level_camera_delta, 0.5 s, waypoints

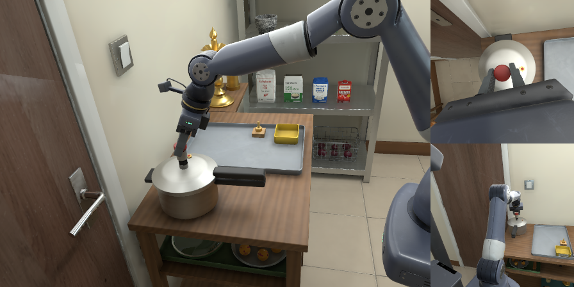R -138 454 752, -42 91 2, 5 0 100, 33. Base. Camera 1486, -5 52 86, 99 10 0

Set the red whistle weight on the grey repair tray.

R501479502500501500467 B500500500
